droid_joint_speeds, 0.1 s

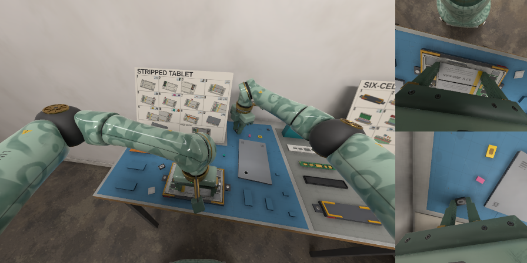R joints 87 19 -76 52 -141 107 65, 650 -197 837, 1 -1 -100, -93 -36 0, 23. L joints 95 14 -98 118 112 -102 128, 354 5 852, 0 -1 -100, 15 99 -1, 97. Torso joints 253. Base. Head 0 45. Camera 184 0 1290, 71 0 -71, 0 -100 0

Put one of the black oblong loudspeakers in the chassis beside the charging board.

[0.00, -0.01, 0.00, -0.01, 0.00, 0.00, 0.00, 0.84, 0.01, -0.02, -0.02, -0.04, 0.03, -0.02, 0.00, 0.00, 0.000, 0.000, 0.000, 0.00, 0.00, 0.00]
